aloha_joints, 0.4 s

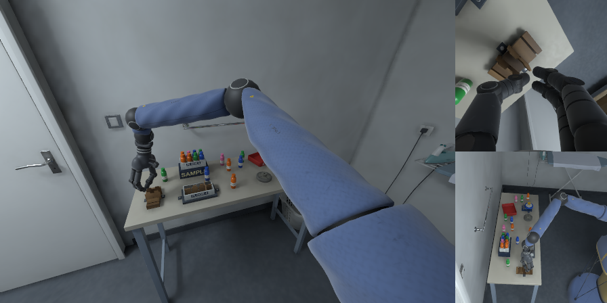R joints 110 5 -113 74 -64 32 31, 858 163 103, -7 20 -98, -68 71 19, 4, tips 0 -14 177, 15 12 178, -15 12 178. Torso joints 612. Base. Head -19 26. Camera 145 -31 599, 85 -29 -44, -33 -94 0
[1.921, 0.080, -1.978, 1.296, -1.110, 0.563, 0.541, 0.02, 0.000, -0.014, 0.177, 0.015, 0.012, 0.178, -0.015, 0.012, 0.178, 0.612, 0.000, 0.000, 0.000, -0.334, 0.453]

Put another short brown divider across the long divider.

[1.917, 0.077, -1.980, 1.295, -1.109, 0.555, 0.543, 0.02, 0.000, -0.014, 0.177, 0.015, 0.012, 0.178, -0.015, 0.012, 0.178, 0.612, 0.000, 0.000, 0.001, -0.334, 0.454]
